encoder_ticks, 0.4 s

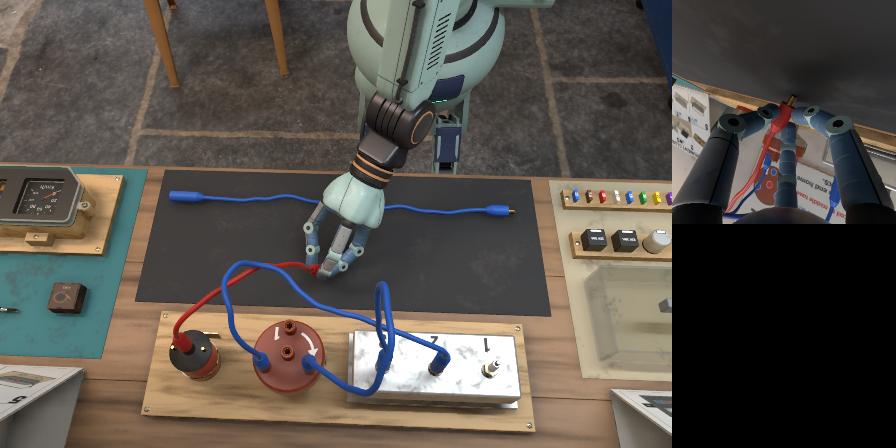R joints 13 27 129 27 -34 -93, 495 -192 33, 63 -43 -65, 60 80 6, 15, tips 0 -14 149, 11 12 147, -10 12 148. Torso joints 255. Base. Camera 811 -148 772, -46 -3 -89, -4 100 -1
2194,2354,3515,2358,1657,992,15,0,-14,149,11,12,147,-10,12,148,255,0,0,2048

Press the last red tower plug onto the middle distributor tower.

2231,2284,3562,2195,1597,1052,0,0,12,134,7,-5,141,-3,-7,140,255,0,0,2048
